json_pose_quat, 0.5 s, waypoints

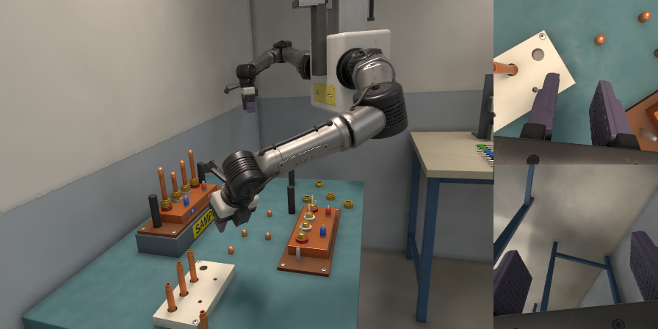R 309 -399 278, 0 0 -100, 0 -100 0, 94. L 545 511 155, 20 -55 -81, -93 -36 1, 32. Base. Camera 605 1237 519, -15 -94 -30, -98 18 -8
{"right": {"position": [0.309, -0.399, 0.278], "rotation": [0.000, 1.000, 0.000, 0.000], "gripper": 0.094}, "left": {"position": [0.545, 0.511, 0.155], "rotation": [0.176, 0.785, -0.539, 0.249], "gripper": 0.032}, "base": [0.000, 0.000, 0.000]}

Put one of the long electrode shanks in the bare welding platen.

{"left": {"position": [0.628, 0.552, 0.158], "rotation": [0.088, 0.908, -0.251, 0.323]}}
